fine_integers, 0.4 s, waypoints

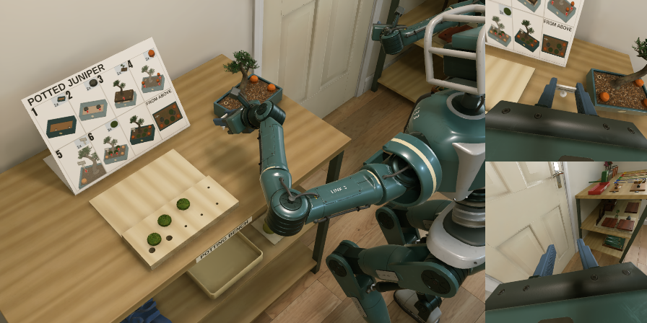R 516 -390 950, 58 -76 -30, -78 -62 4, 42. L 549 354 953, 83 7 -55, 8 -100 0, 35. Base. Camera -286 1052 1957, 49 -46 -74, -68 -73 0
51596,-38951,94961,19629,-9169,14182,4165,54912,35357,95298,-27283,-1088,-14667,3541,0,0,0

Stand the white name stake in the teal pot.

51596,-38959,94959,19631,-9167,14186,4165,63273,24985,94992,-27030,-1675,-14730,3212,-4,22,0
